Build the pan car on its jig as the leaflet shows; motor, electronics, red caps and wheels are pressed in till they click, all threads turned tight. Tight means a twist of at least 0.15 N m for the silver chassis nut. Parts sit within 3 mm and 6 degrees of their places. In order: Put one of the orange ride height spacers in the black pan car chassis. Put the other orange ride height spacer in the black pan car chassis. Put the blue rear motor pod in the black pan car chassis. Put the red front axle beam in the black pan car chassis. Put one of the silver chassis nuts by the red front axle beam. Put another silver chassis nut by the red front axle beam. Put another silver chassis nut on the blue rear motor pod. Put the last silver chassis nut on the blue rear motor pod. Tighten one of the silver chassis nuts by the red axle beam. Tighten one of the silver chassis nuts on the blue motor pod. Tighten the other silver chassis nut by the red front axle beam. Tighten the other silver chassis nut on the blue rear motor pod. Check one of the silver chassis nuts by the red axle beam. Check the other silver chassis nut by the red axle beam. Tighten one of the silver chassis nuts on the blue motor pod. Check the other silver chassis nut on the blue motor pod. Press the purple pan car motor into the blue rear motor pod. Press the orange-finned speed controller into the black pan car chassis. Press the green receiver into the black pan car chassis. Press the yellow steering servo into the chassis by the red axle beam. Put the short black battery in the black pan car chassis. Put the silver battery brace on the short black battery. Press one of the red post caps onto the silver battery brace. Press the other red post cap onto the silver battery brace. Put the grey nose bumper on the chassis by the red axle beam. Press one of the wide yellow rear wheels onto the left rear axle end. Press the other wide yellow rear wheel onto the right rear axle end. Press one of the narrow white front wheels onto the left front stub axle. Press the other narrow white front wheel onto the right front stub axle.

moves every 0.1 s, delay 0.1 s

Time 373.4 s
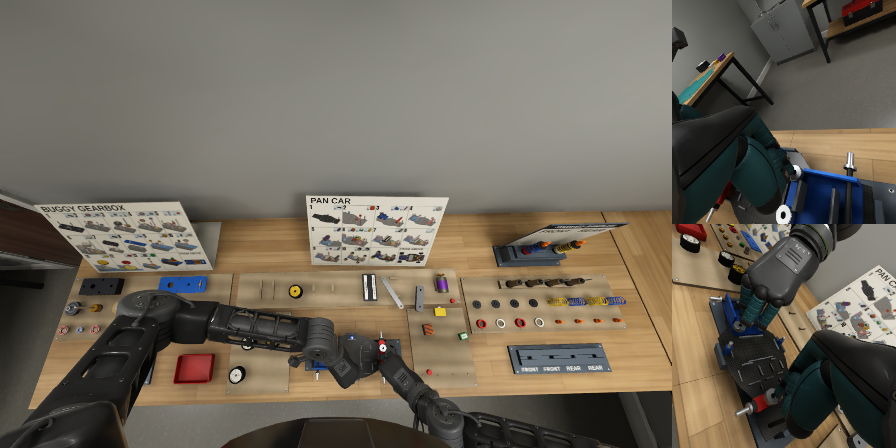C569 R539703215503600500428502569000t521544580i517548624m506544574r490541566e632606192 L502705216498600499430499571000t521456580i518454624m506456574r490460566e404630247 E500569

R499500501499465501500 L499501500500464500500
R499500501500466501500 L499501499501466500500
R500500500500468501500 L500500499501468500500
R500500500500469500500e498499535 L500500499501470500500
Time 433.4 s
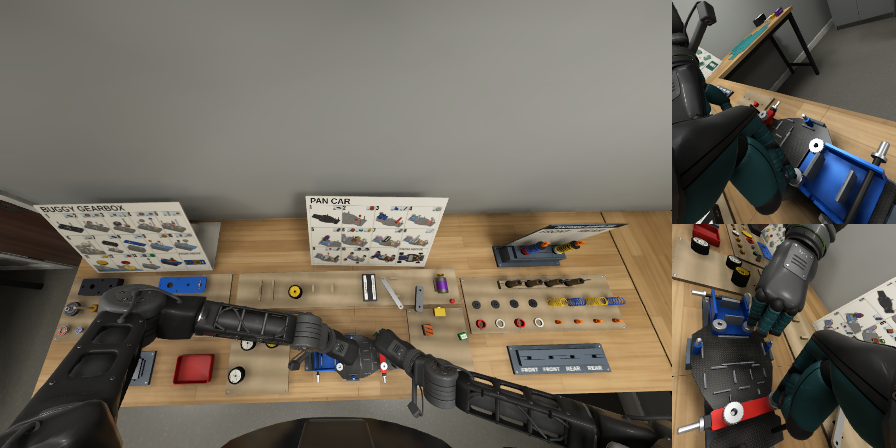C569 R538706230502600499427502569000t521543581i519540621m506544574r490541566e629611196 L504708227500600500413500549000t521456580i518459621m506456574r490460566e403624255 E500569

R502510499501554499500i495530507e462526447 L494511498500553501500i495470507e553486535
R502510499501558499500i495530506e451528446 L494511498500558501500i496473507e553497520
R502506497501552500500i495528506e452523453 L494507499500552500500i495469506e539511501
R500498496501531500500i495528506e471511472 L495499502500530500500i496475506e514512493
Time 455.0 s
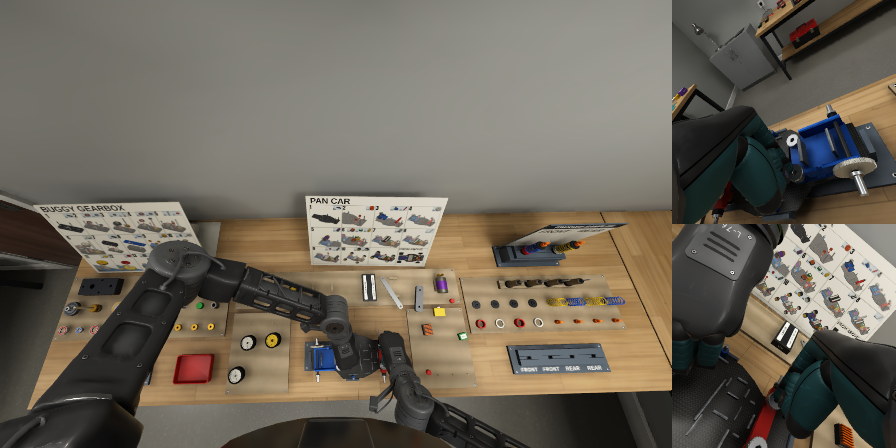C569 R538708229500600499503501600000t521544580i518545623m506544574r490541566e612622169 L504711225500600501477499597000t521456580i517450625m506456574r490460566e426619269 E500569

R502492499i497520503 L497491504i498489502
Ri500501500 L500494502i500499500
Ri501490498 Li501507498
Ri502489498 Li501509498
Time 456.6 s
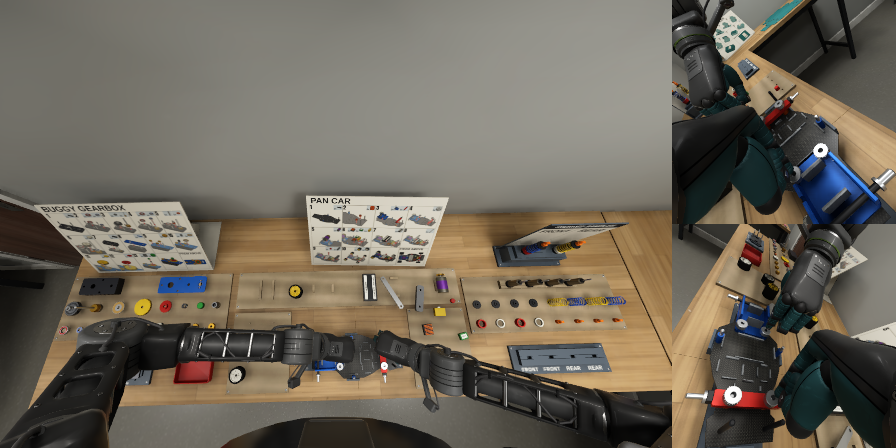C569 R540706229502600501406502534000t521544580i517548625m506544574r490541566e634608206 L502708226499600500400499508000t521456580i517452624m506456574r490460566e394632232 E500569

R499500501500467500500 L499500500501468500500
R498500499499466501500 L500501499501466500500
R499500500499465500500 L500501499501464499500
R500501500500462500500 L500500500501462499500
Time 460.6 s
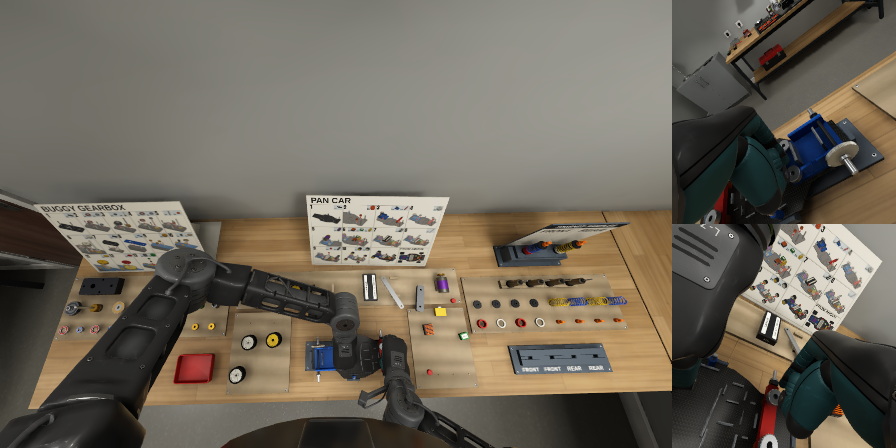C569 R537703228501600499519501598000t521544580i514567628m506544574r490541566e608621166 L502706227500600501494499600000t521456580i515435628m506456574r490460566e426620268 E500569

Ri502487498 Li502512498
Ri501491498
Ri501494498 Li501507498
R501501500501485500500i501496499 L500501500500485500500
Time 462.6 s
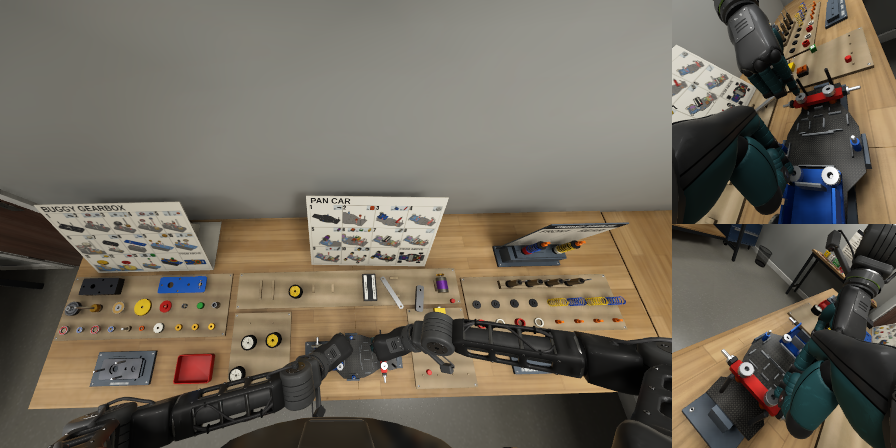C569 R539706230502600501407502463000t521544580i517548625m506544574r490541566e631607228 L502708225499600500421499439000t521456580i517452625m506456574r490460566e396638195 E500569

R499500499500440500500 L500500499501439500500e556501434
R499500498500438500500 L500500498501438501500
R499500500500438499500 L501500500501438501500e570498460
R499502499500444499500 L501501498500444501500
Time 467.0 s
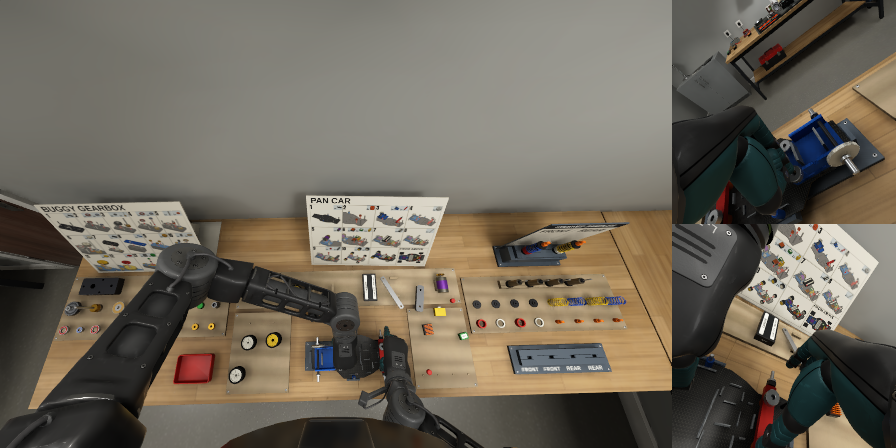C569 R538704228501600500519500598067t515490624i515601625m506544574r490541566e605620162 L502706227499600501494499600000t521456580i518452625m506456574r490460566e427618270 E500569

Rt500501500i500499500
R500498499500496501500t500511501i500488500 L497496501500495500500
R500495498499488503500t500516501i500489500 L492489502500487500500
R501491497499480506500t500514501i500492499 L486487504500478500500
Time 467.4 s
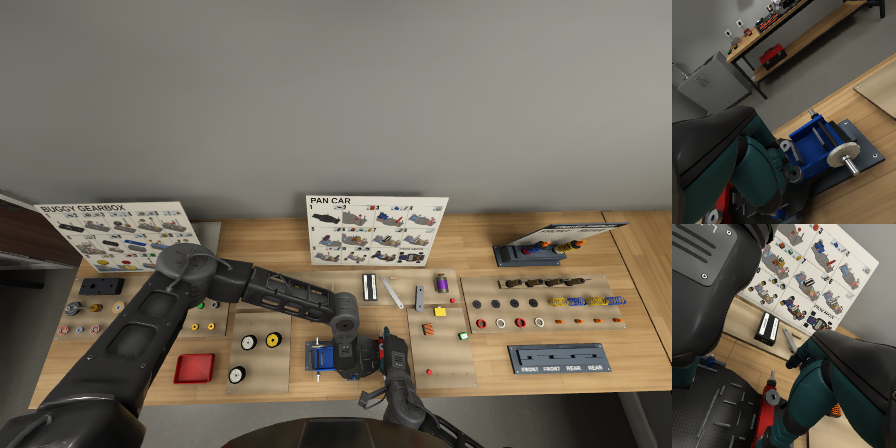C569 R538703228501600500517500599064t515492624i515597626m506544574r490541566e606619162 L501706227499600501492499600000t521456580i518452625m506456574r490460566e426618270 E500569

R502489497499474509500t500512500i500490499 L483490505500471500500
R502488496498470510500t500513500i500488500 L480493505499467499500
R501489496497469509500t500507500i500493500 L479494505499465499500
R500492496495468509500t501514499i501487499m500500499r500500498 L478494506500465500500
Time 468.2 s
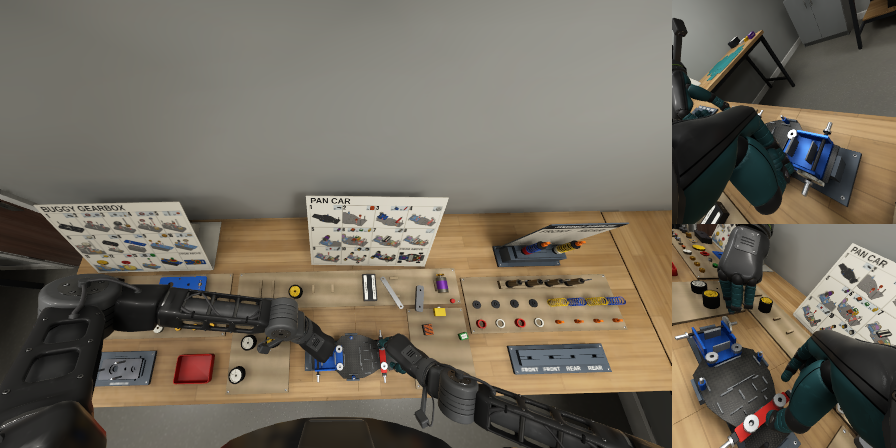C569 R538696225484597481441506580027t515517624i516575625m506543574r490540566e634601193 L486698231499600500417499556000t521456580i518452625m506456574r490460566e387612253 E500569

R500501498495479505500 L487496504500477500500
R499501498494480504500 L487497503500479500500
R499500498494480504500 L488497503500480500500
R500500498494479503500 L489497503500483500500
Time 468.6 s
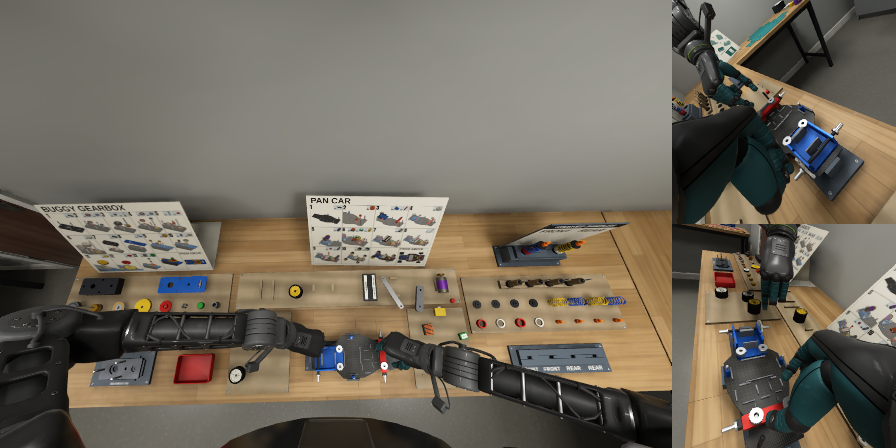C569 R539696224485594469419506558028t515517624i515576625m506543575r490540566e637599207 L480697233499600500403499525000t521456580i518452625m506456574r490460566e377610240 E500569

R499500498493477502500 L491498502500486500500
R498501497492475501500 L493498502500488500500
R497500497491472501500 L495499501500493500500
R497500496490469501500
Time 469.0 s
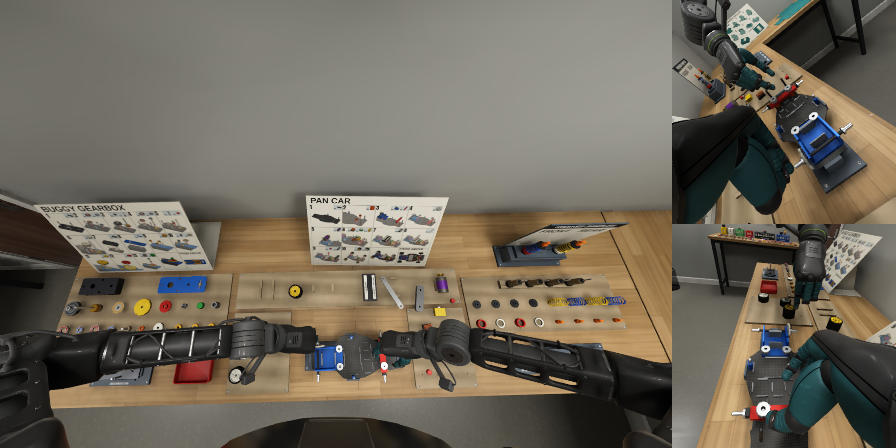C569 R539697223494590457405508530028t515517624i515576625m506543575r490540566e635600220 L476695234499600499400499503000t521456580i518452625m506456574r490460566e372609231 E500569

R496500496489468500500
R496501496489468499500 L500500500500500500500
R496504495490468498500
R497507495491468497500
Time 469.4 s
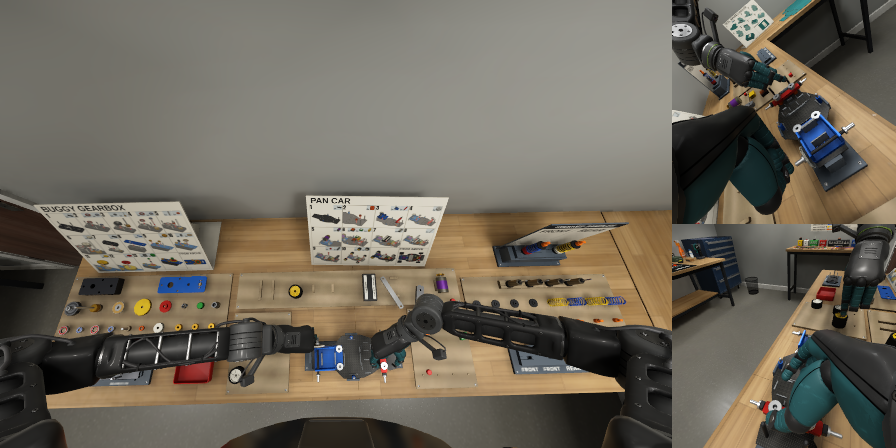C569 R538697221516582445402509485028t515517624i515576625m506543575r490540566e626610233 L475695234499600499400499501000t521456580i518452625m506456574r490460566e371608230 E500569

R496510494491470496500
R496512495492472496500
R498511495494477496500
R499508497497483497500
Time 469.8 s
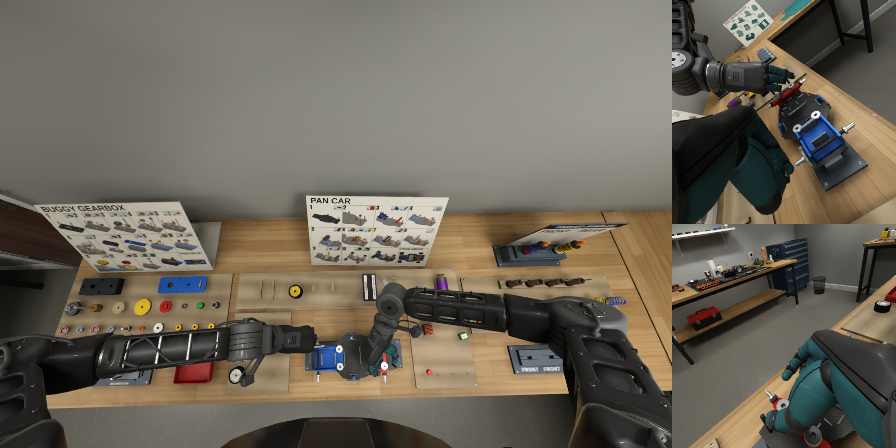C569 R538700219543573447418508443028t515517624i515576625m506543575r490540566e609621245 L475695234499600499400499501000t521456580i518452625m506456574r490460566e371608230 E500569

R500504498499491498500
R500502499
hold
hold
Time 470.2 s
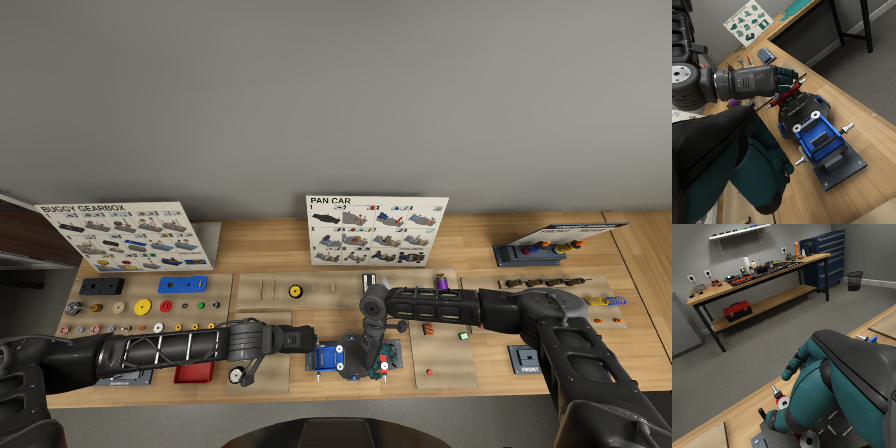C569 R538702218554570453428508431028t515517624i515576625m506543575r490540566e602624248 L475695234499600499400499501000t521456580i518452625m506456574r490460566e371608230 E500569

hold
hold
hold
R499499500
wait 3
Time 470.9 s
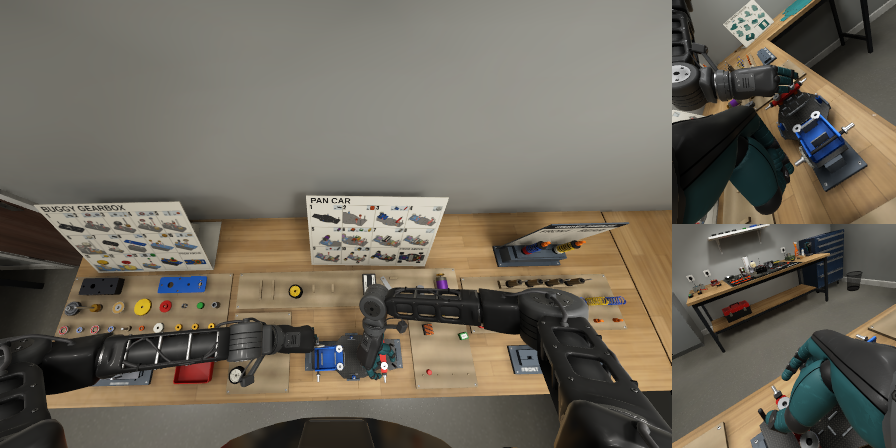C569 R538702218553570453428508431028t515517624i515576625m506543575r490540566e602624248 L475695234499600499400499501000t521456580i518452625m506456574r490460566e371608230 E500569

R500508499t500505500i500495500
R500515499499500500500
R500517498t500505500
R500514499t500504500i500496500
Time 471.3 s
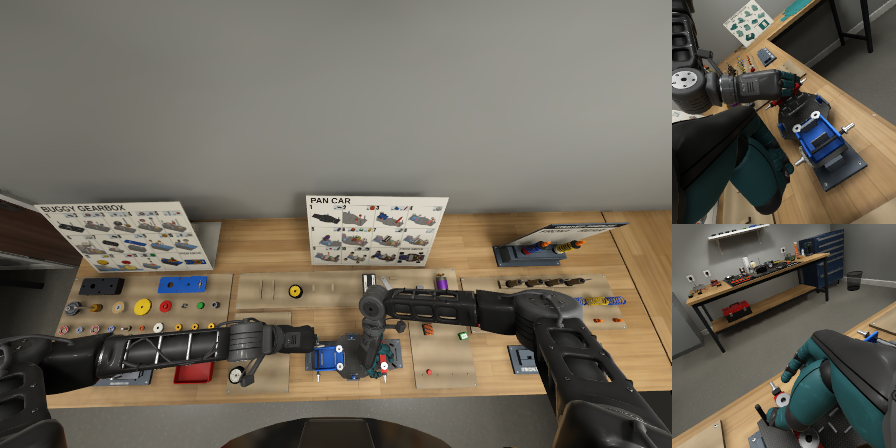C569 R538706218553569452428507431022t515521624i516572625m506543575r490540566e601625248 L475695234499600499400499501000t521456580i518452625m506456574r490460566e371608230 E500569

R501508500t501511498i501489498m500500498r500500499
R500503500t499502500i499497500m500500499
Rt500515496i501486496m500500499r500500499
Rt499497501i499503501m500500501r500500501
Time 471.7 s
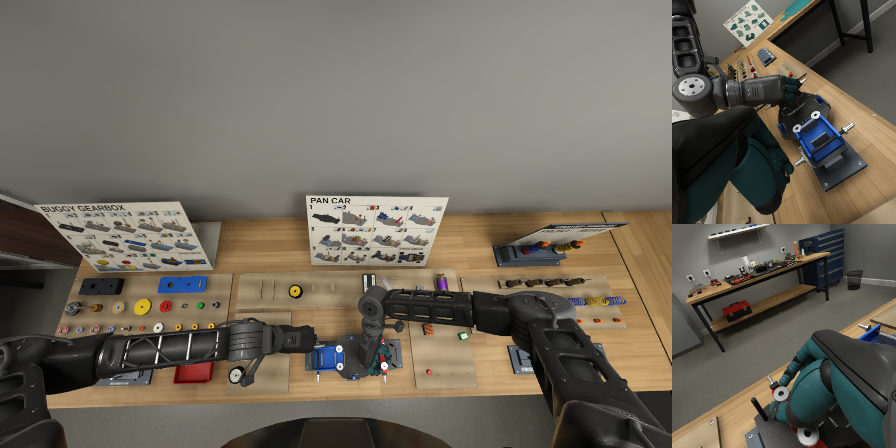C569 R538709218554569452428507431012t515528624i516566625m506543573r490540566e599627247 L475695234499600499400499501000t521456580i518452625m506456574r490460566e371608230 E500569

Ri500500501r500500501
R499500500500501499500t501509497i501492498m500500499r500500499
R499500501t503527490i504475490m500500497r500500497
Rt504537483i506467483m500500497
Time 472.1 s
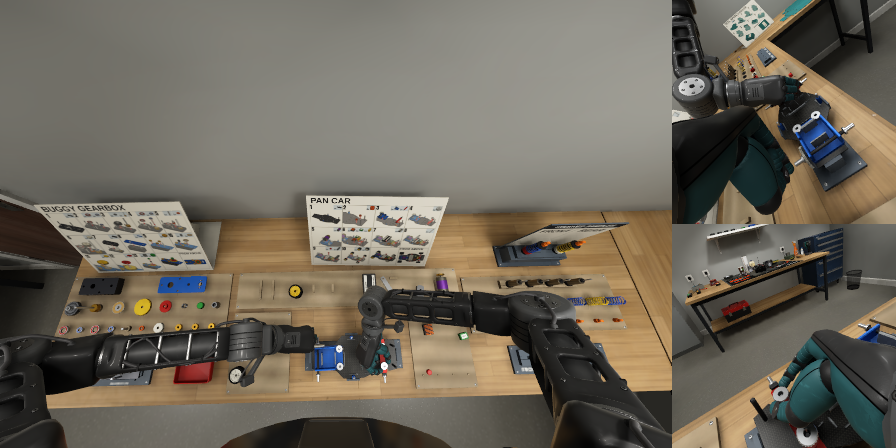C569 R538709218554569452428508431008t515530623i516561624m506543573r490540565e599627247 L475695234499600499400499501000t521456580i518452625m506456574r490460566e371608230 E500569

R500499500501500500500m500500497r500500497
Rm500500497r500500497
Rm500500497
R500500501500503500500m500500497r500500497
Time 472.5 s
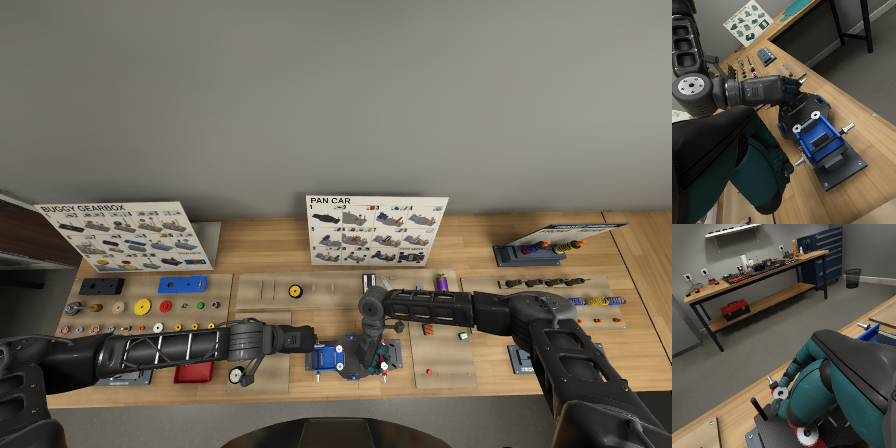C569 R538709218554569452428509431006t515532623i516560624m506544570r490540562e599627247 L475695234499600499400499501000t521456580i518452625m506456574r490460566e371608230 E500569

R500500501500506500500m500500497
R500500501500508500500m500500497r500501497
R500499501500508500500
R500500501500508500500t506534484m500501497r500501498
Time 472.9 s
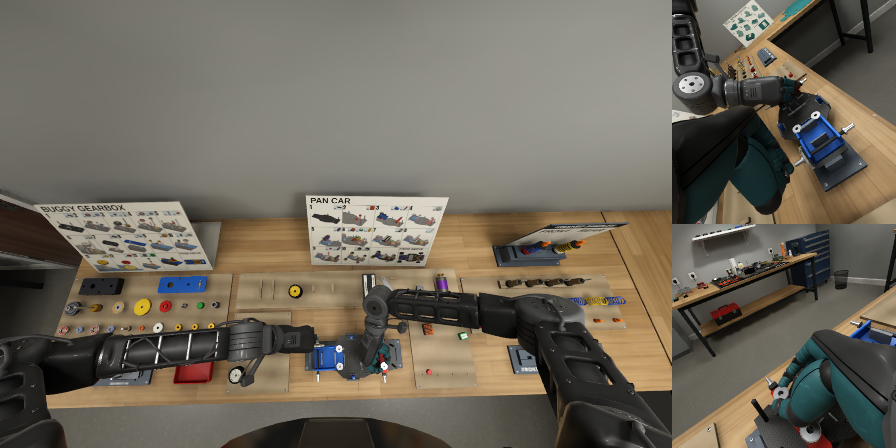C569 R538709218549569448422509438005t514532623i516561624m507544565r490541558e602626246 L475695234499600499400499501000t521456580i518452625m506456574r490460566e371608230 E500569

R500500501500508500500
R500500501500508500500
R500500501500508501500r500501499
R500500501500508501500
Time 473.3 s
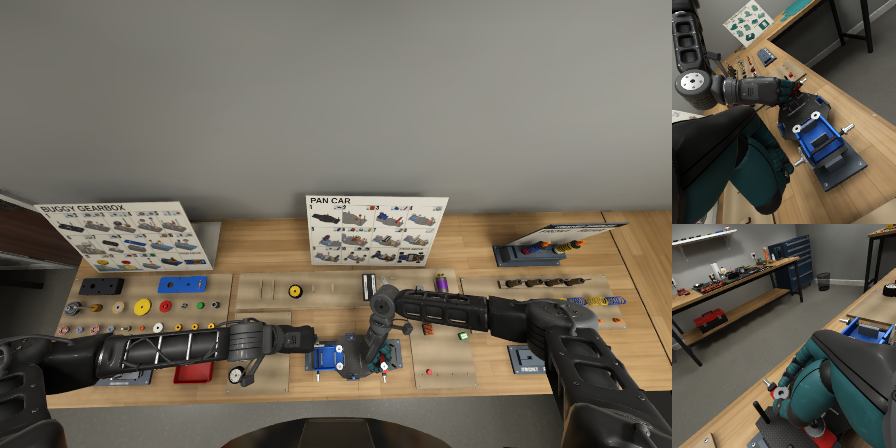C569 R538709218544569443416509446006t513532623i517561624m507545563r490542557e605625243 L475695234499600499400499501000t521456580i518452625m506456574r490460566e371608230 E500569

R500500501500508500500e509495497
R500500501500509500500
R500500502500509500500t509533485
R500500501500508500500
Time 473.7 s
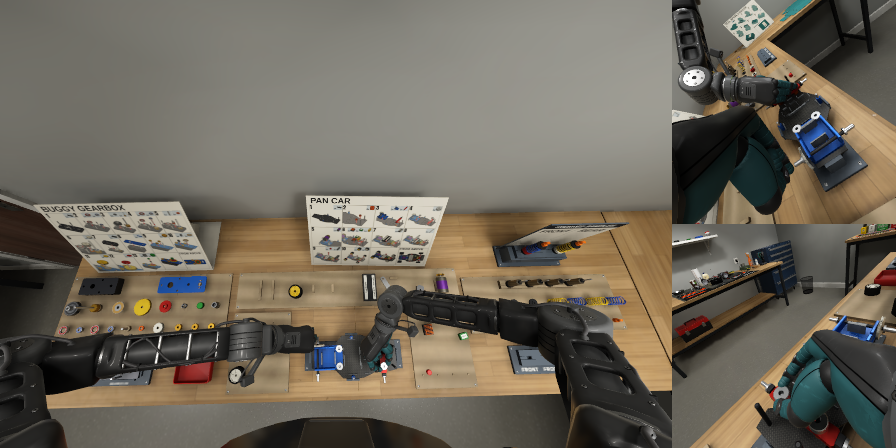C569 R538709218536570438410509458005t512533623i517561624m507545563r490543556e609623242 L475695234499600499400499501000t521456580i518452625m506456574r490460566e371608230 E500569

R500500501500508500500
R500500501500509501500
R500500501500509501500
R500500501500508500500
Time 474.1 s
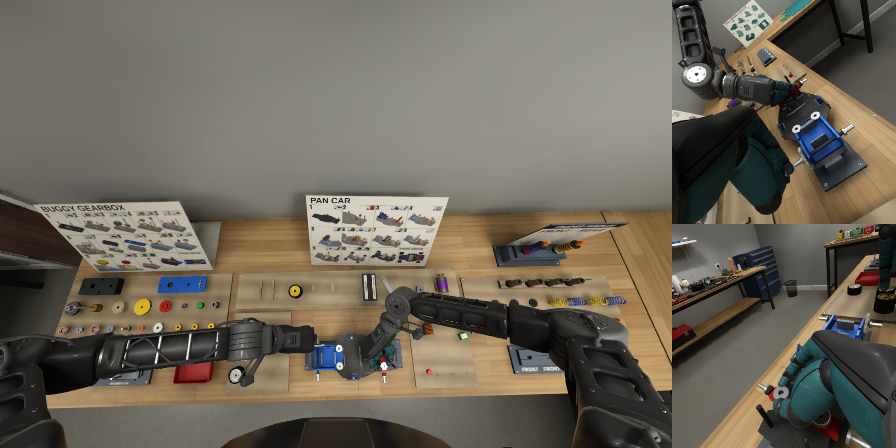C569 R539709218529570435406509468006t513533623i517561624m507545563r490543556e613622239 L475695234499600499400499501000t521456580i518452625m506456574r490460566e371608230 E500569

R500500501500508500500
hold
hold
hold
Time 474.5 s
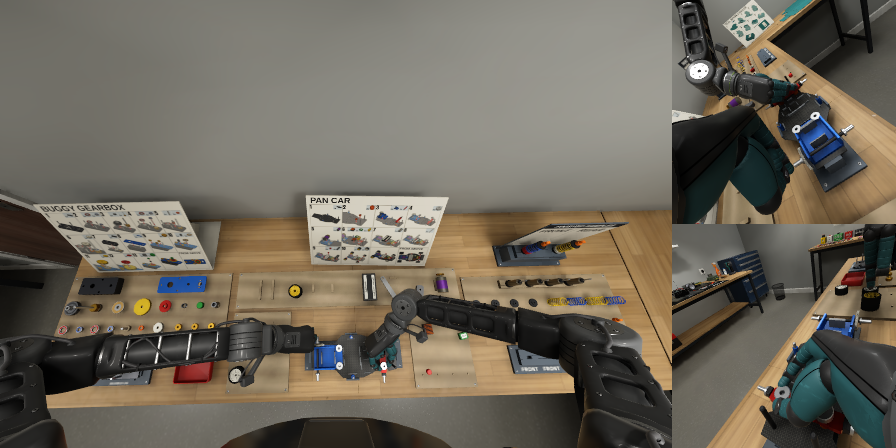C569 R539709218523570433403509476005t514533623i517561624m507545563r490543556e615621236 L475695234499600499400499501000t521456580i518452625m506456574r490460566e371608230 E500569

Rt509533485
Rt507526490i504475489
Rt502509497i501491497
Rt499499500i501501500
Rt500497500i501503500
Rt500497500i501504500
hold
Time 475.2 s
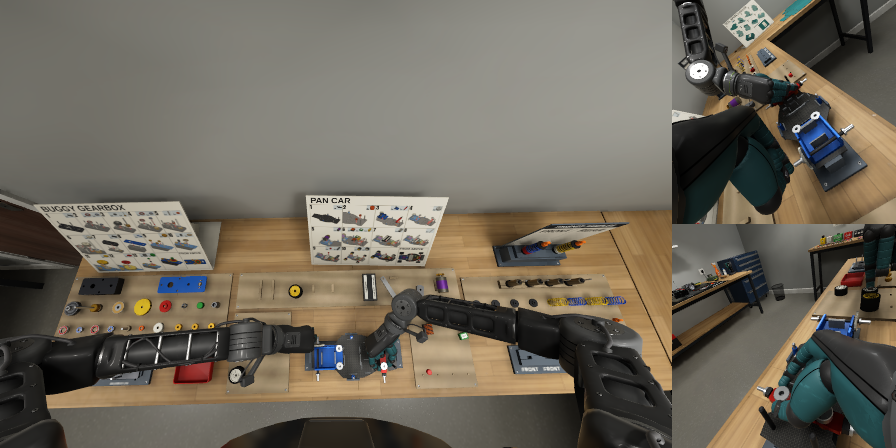C569 R539709218523570433403509476010t514530623i516563625m507545563r490543556e615621236 L475695234499600499400499501000t521456580i518452625m506456574r490460566e371608230 E500569

Ri500499500
Rt500499500i500499500m500500501
R500500500500499500500t501498500i499501500m500499505r500498505
R499500500500492500500t501498501i499503501m500500506r500497506
R498500499500484500500t501498501m500500506r500498506
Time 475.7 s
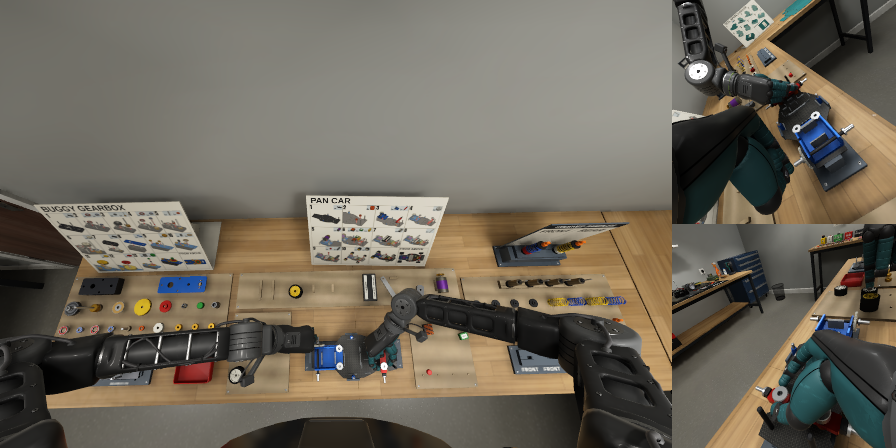C569 R538709218523570433403509476012t514527623i517565625m507544565r490542557e615621236 L475695234499600499400499501000t521456580i518452625m506456574r490460566e371608230 E500569

R497500499500480500500i499502501m500500506r500500505
R498499498500480500500i499501500m500500502r500500504
R498499499500480500500m500500502
R498500498500481500500m500500502
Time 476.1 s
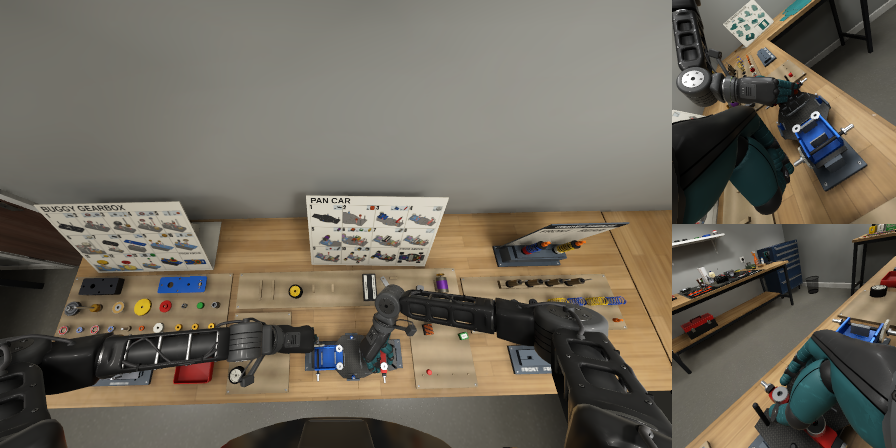C569 R538709218539570440412509452016t515525624i515568626m507544572r490540565e608624242 L475695234499600499400499501000t521456580i518452625m506456574r490460566e371608230 E500569

R498500499500488500500
hold
R502500500500499499500
hold
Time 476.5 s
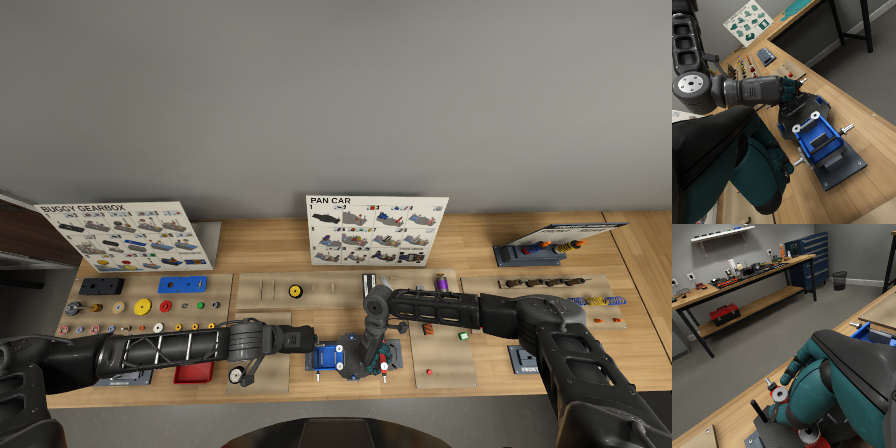C569 R538708218549570448422508437016t515525624i515568625m507544574r490540566e602626245 L475695234499600499400499501000t521456580i518452625m506456574r490460566e371608230 E500569

hold
R499500500500500501500t500505500i500495500
hold
R499500500i500495500
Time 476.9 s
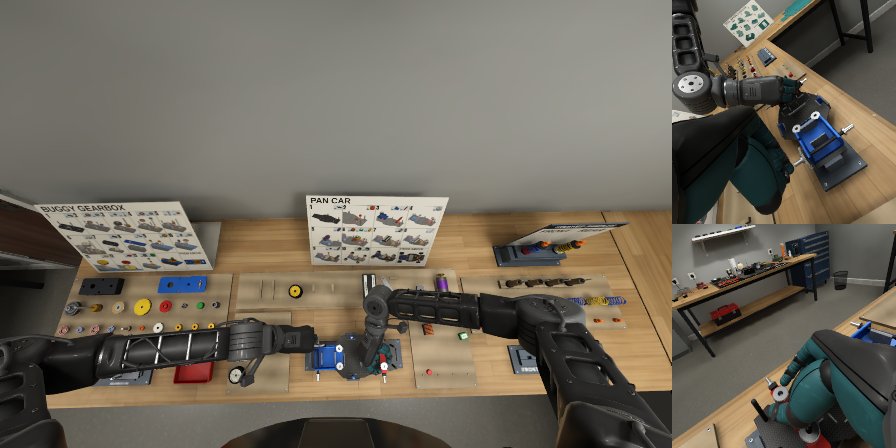C569 R538708218550570448423508437012t515528624i515566626m507544574r490540566e602626246 L475695234499600499400499501000t521456580i518452625m506456574r490460566e371608230 E500569

Rt500501500i500495500
Rt500499500i500495500
R500500500500501500500t501506498i501493498
R500500500500503500500t502522493i503480492m500500498r500501498e503497501
R501500501500506500500t504535485i506469484m500500497r500500497
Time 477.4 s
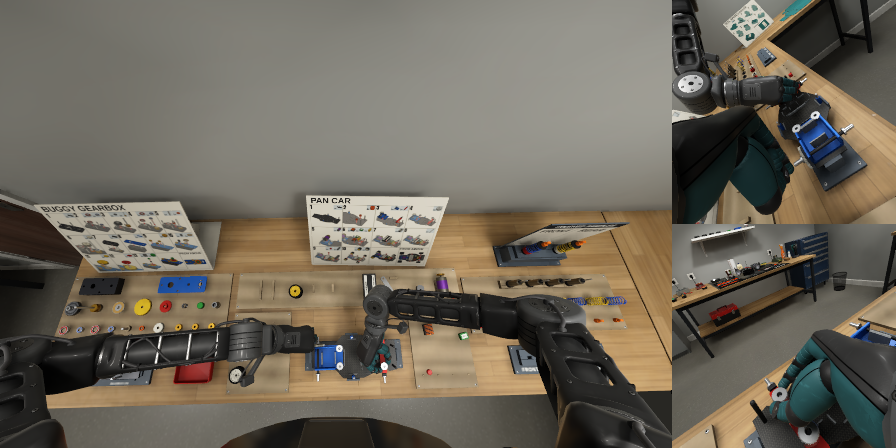C569 R538709218549570448422508438008t515529624i515561625m507544574r490540566e602626245 L475695234499600499400499501000t521456580i518452625m506456574r490460566e371608230 E500569

R501500501500507500500t505538482i507466481m500500497r500500497
R501500501500508500500t505538482i507466481m500500497r500500497
R500500501500508500500m500500497r500500497
R500500500500508500500m500500497
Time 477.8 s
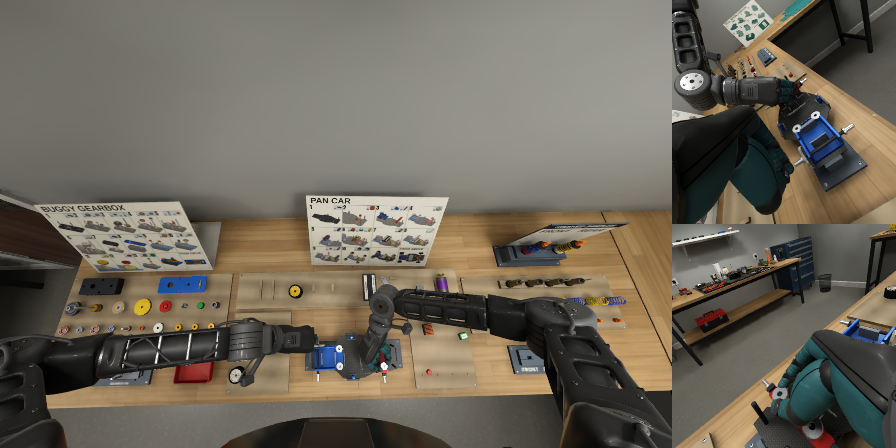C569 R538709218544570444417508445006t515531624i516560625m507544570r490540562e605625244 L475695234499600499400499501000t521456580i518452625m506456574r490460566e371608230 E500569

R500500500500507500500m500500497r500501497
R500500500500508500500
R500500501500508500500i507465481m500500497r500501497
R501500501500508501500
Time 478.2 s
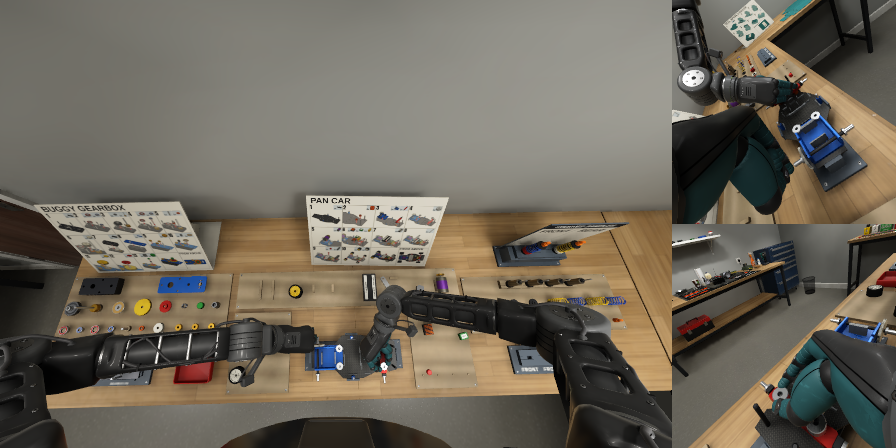C569 R538709218538570439411509455006t513532624i516560625m507544567r490541558e608624242 L475695234499600499400499501000t521456580i518452625m506456574r490460566e371608230 E500569

R500500501500508501500t508536483m500500497r500501498
R500501501500508500500
R500501501500508500500
R500501501500508500500
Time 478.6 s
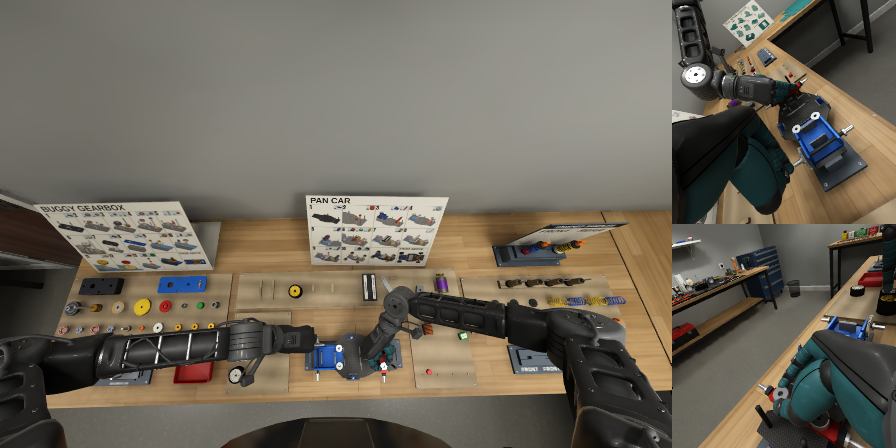C569 R538709218530570435406509466005t512532623i516561625m507544563r490542556e612622239 L475695234499600499400499501000t521456580i518452625m506456574r490460566e371608230 E500569

R500501501500508500500
R500501501500507500500
R500501501500505501500
Rt510535483m500501500r500501500
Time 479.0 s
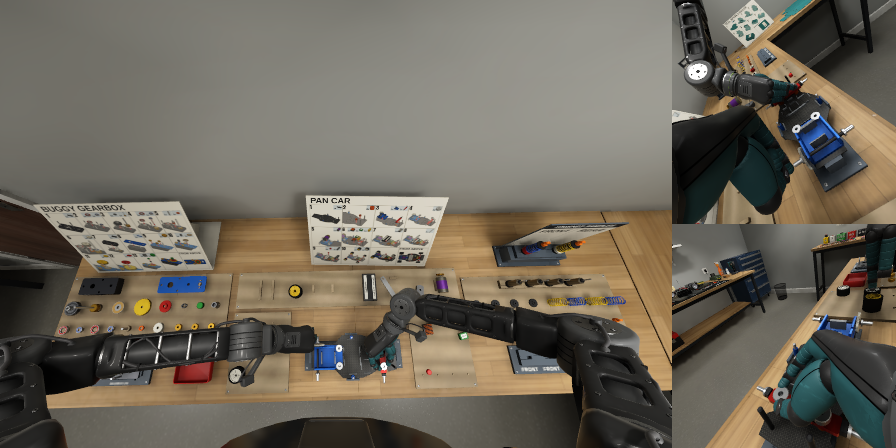C569 R538709218524570433404509475005t512532623i516561625m507544563r490542556e615621236 L475695234499600499400499501000t521456580i518452625m506456574r490460566e371608230 E500569

hold
hold
Rt505519494i503480493
Rt499500500i500499500m500499500r500499500
Rt500498500i500502500
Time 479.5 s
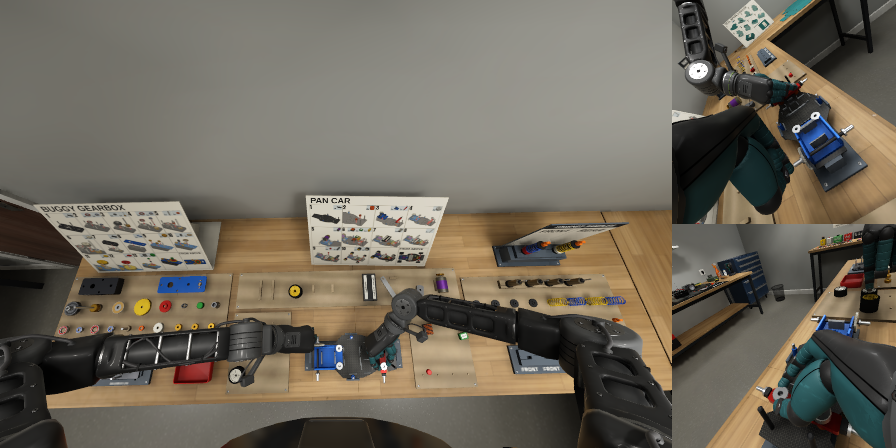C569 R538709218523570433403508476006t512532623i516562626m507545563r490543556e615621236 L475695234499600499400499501000t521456580i518452625m506456574r490460566e371608230 E500569

Rt500496500i500503500
Rt501493500i500507499m500500502r500499502
Rt502493500i499507499m500500506r500499505
Rt502496501i499504500m499499508r500500506
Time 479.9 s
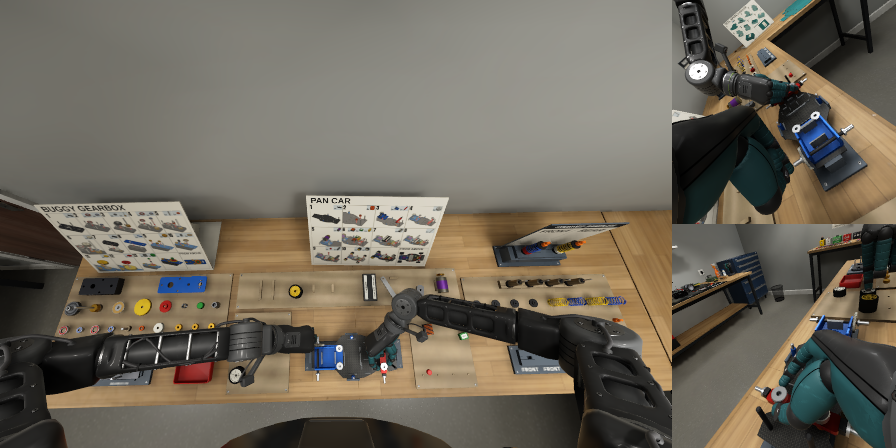C569 R538709218522571433403508477012t512528623i516565626m507544563r490542556e615621236 L475695234499600499400499501000t521456580i518452625m506456574r490460566e371608230 E500569

Rm499499507r500499506
Rm500500505r500499505
Rt501501500m500500502
R500497500m500501502
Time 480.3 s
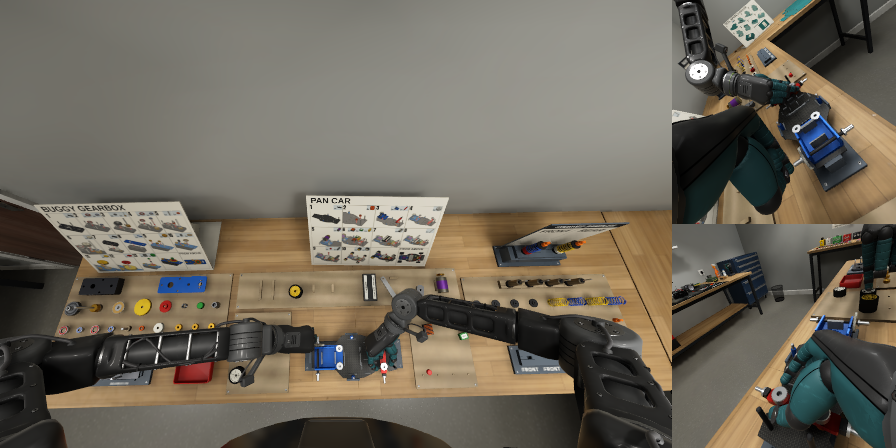C569 R538709218522570433403508477018t514523624i515570626m506543572r490541564e615621236 L475695234499600499400499501000t521456580i518452625m506456574r490460566e371608230 E500569

R500492500r500500501
R500486500
R500482500
R500482500
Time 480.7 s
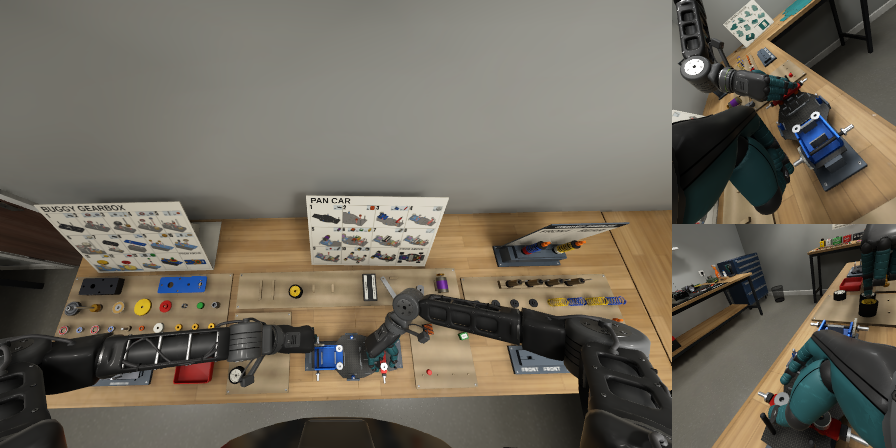C569 R538706218522570433403508477018t515524624i515570626m506544574r490540566e617619235 L475695234499600499400499501000t521456580i518452625m506456574r490460566e371608230 E500569

R500485500
R500490500
hold
hold
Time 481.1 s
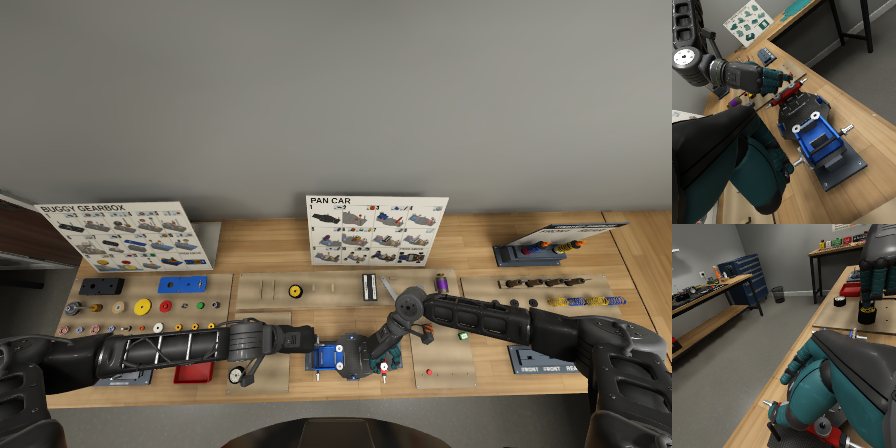C569 R538699218522571433403508477018t515524624i515570626m506544574r490540566e619617235 L475695234499600499400499501000t521456580i518452625m506456574r490460566e371608230 E500569

hold
R499495505500494500500t500493500i500506499e495499511
R498491510500487500500
R497493517500481500500i500505500
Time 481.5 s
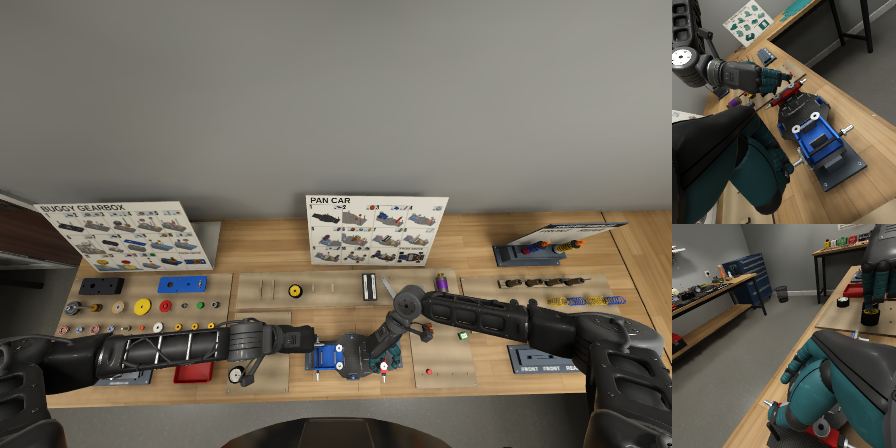C569 R538699218524570433404508474020t515523624i515571626m506544574r490540566e619616237 L475695234499600499400499501000t521456580i518452625m506456574r490460566e371608230 E500569

R497498518500478500500
R497504518500477500500
R497510517500478499500
R497513513500482499500
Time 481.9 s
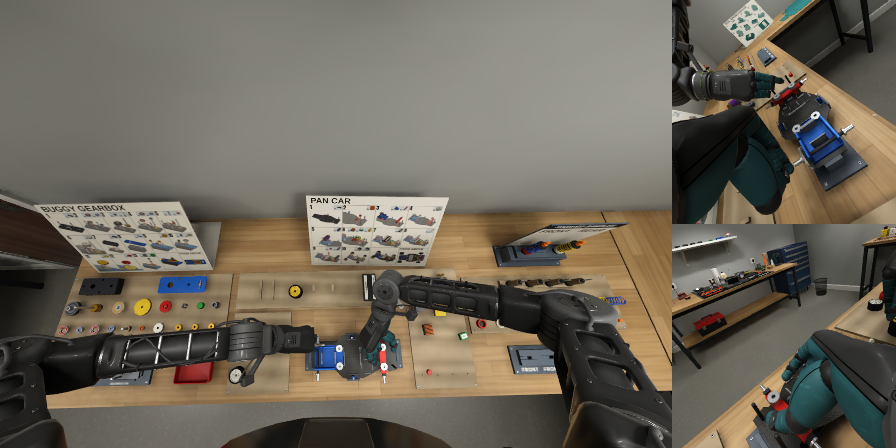C569 R537698227545570444418507443028t515517624i515576625m506544574r490540566e609620247 L475695234499600499400499501000t521456580i518452625m506456574r490460566e371608230 E500569

R498513510500487500500
R500508505
R500503501500498500500
R500500500
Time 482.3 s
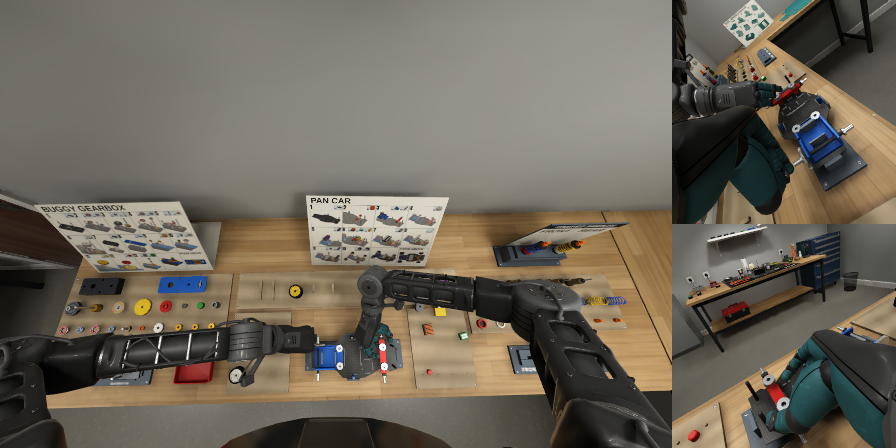C569 R537702231553570451428507431028t515517624i515576626m506544574r490540566e599623252 L475695234499600499400499501000t521456580i518452625m506456574r490460566e371608230 E500569

hold
R500501500t500505500i500495500
R500507500
R500514499t500505500i500495500
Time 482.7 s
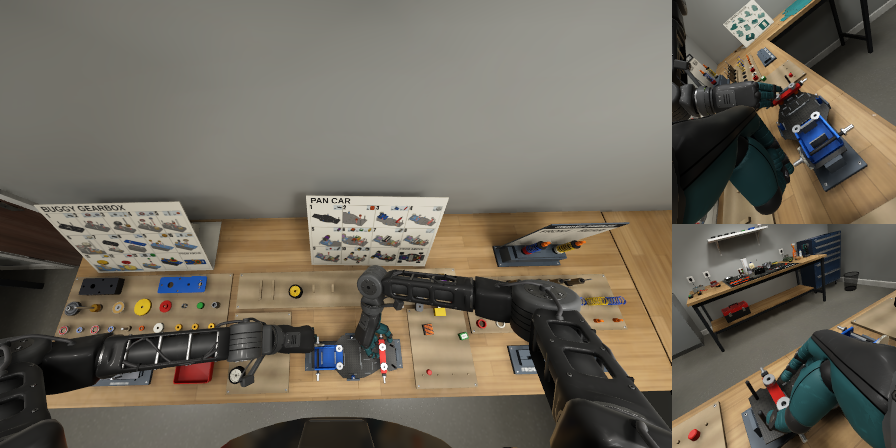C569 R537702231553570452428508431027t515518624i515575626m506544574r490540566e599623252 L475695234499600499400499501000t521456580i518452625m506456574r490460566e371608230 E500569

R500516498501500500500t500504500i500496500
R501514499i500496499
R501508500t501515497i502484496m500500498r500500498
Rt500506499i500493499m500499500r501500500
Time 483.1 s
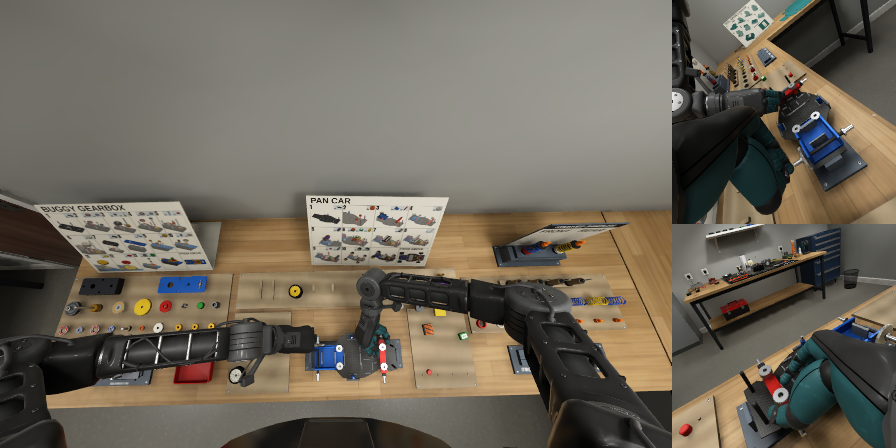C569 R538708230553570452428508431016t515525624i516568625m506544574r490540566e597625251 L475695234499600499400499501000t521456580i518452625m506456574r490460566e371608230 E500569

Rt502516495i502484495m500500498r500500498
Rt500495501i499507502m500500501r500500501
Rt500501500i500500501
R500499500t501516495i502485495m500500499r500500499
R500499500499500500500t503532487i505469485m500500497r500500497
Rt504535484i506467483m500500497
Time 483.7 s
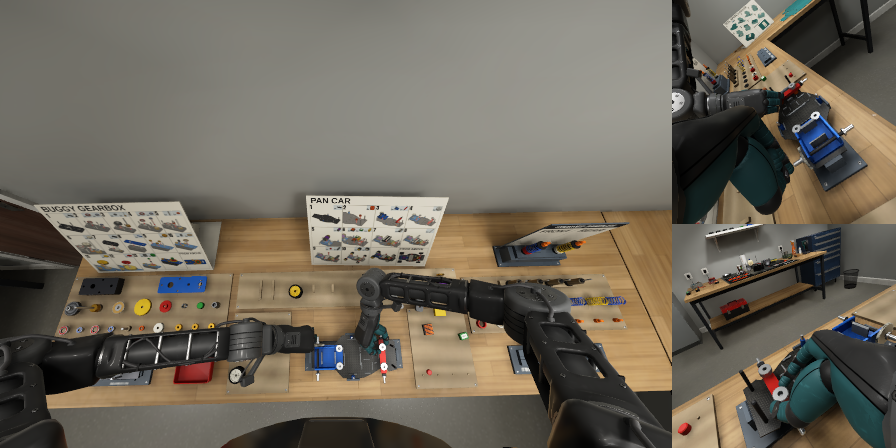C569 R538709230553570452428508431009t515529624i516563625m506544574r490540565e596626251 L475695234499600499400499501000t521456580i518452625m506456574r490460566e371608230 E500569

Rm500500497r500500497
Rt505534484m500500497r500500497
Rm500500497
R500499500500503500500m500500497r500501497
